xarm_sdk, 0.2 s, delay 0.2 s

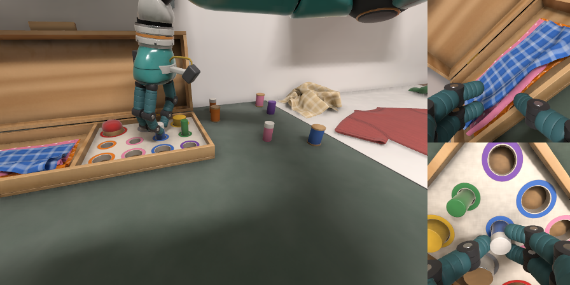R 554 -77 50, 11 8 -99, -69 73 -1, 12, tips 0 -15 145, 12 14 146, -12 13 147. L 485 243 84, 88 -10 -47, -41 -66 -63, 29, tips 0 24 145, 12 -23 147, -12 -23 147. Base. Head -24 30. Camera 183 -37 210, 79 -35 -50, -41 -91 0
right.set_servo_cartesian([553.7, -77.0, 50.0, -179.3, 7.8, -136.5])
right.set_gripper_position(80)
right.move_thumb(0.0, -15.4, 145.3)
right.move_index(11.5, 13.9, 146.2)
right.move_middle(-11.5, 13.2, 146.9)
left.set_servo_cartesian([485.1, 243.2, 84.0, -126.6, -38.4, -71.5])
left.set_gripper_position(197)
left.move_thumb(0.0, 23.7, 145.4)
left.move_index(11.5, -22.6, 146.6)
left.move_middle(-11.5, -22.6, 146.7)
base.move(0.0, 0.0, 0.0)
head.move(-23.9, 30.0)

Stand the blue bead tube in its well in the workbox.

right.set_servo_cartesian([553.7, -77.2, 49.0, -179.3, 7.8, -136.5])
right.set_gripper_position(140)
right.move_thumb(0.0, -20.7, 145.8)
right.move_index(11.5, 18.6, 146.5)
right.move_middle(-11.5, 18.1, 147.2)
left.set_servo_cartesian([485.2, 243.2, 83.8, -126.6, -38.4, -71.5])
left.set_gripper_position(201)
left.move_thumb(0.0, 23.8, 145.4)
left.move_index(11.5, -23.5, 146.8)
left.move_middle(-11.5, -22.9, 146.2)
base.move(0.2, -0.1, 0.0)
